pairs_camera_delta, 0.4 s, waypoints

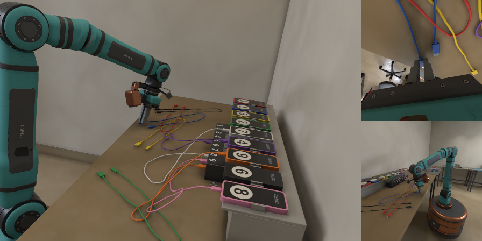R -166 -2 1269, -31 93 22, 57 36 -74, 11. Camera 513, 10 -92 -37

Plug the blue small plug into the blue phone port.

position x=+10 y=-49 z=-20 rotation rx=-2.3 ry=+20.7 rz=+8.5 grip=-11
